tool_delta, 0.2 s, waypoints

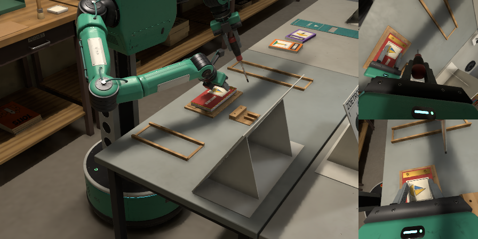R 163 843 1599, 41 70 58, 81 0 -58, 54. L 214 679 1620, 39 92 -4, 91 -40 -9, 28. Base. Camera 897, 0 53 85, 100 0 0

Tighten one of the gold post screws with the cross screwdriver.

R500499500 L503501494508517456472 B500500500
